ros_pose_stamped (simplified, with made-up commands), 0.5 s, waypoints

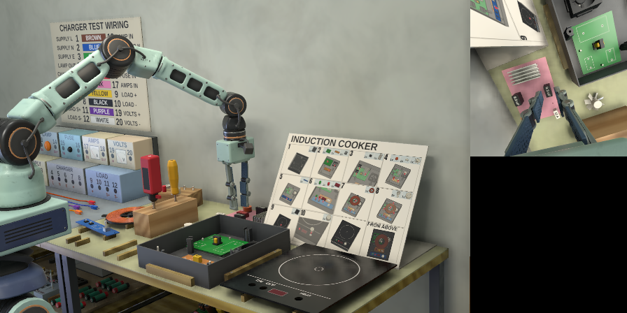R 627 -149 79, 0 0 -100, -100 10 0, 30. Base. Camera -722 -1424 613, 71 67 -21, 68 -73 -7
pose: {position: {x: 0.6271, y: -0.1490, z: 0.0791}, orientation: {x: 0.672, y: -0.741, z: 0.000, w: 0.003}}
gripper: {position: 0.0299}
base: {forward: 0.0000, left: 0.0000, turn_left: 0.000}

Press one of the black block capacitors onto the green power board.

pose: {position: {x: 0.6299, y: -0.1469, z: 0.0694}, orientation: {x: 0.671, y: -0.741, z: -0.002, w: -0.001}}
base: {forward: 0.0000, left: -0.0001, turn_left: 0.000}
